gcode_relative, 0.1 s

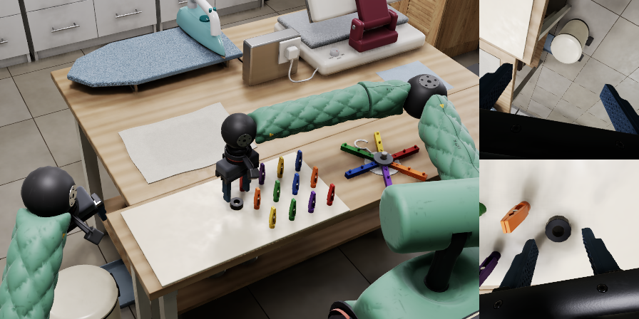R 668 124 62, 0 0 -100, -29 96 0, 56. L 454 567 295, 37 -16 -91, -23 94 -26, 110. Base. Camera -440 630 1214, 69 -32 -65, -40 -92 3

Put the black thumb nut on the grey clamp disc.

T1 G91 G1 X0.2 Y-0.4 Z-6.6
